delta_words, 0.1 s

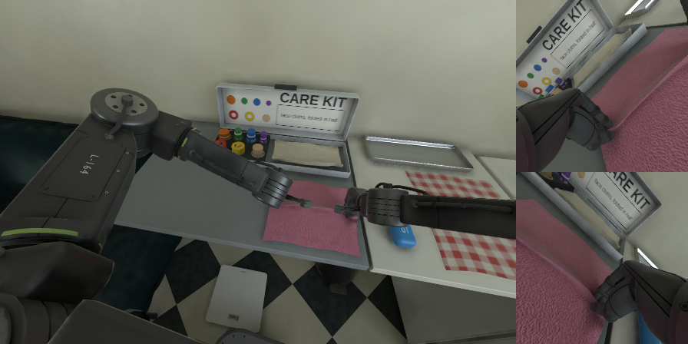R 260 496 324, 1 100 4, 21 -4 98, 1, tips 12 24 104, 17 38 104, 5 36 104, -8 34 48, -18 34 43. L 64 496 364, 1 100 3, -21 3 -98, 1, tips 13 -22 104, 19 -36 103, 5 -35 103, -8 -34 49, -18 -33 44. Base. Head 16 46. Camera 510, 0 72 70, 100 0 0

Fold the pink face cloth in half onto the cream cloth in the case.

R right 2 up 19 away 2 tipaway 0 close 1t503523492i500493497m497492495r500500500l500500500 L up 19 away 2 tipaway 0 close 1t502475492i496507496m499507496r500499499l500499499 B500500500 E499500
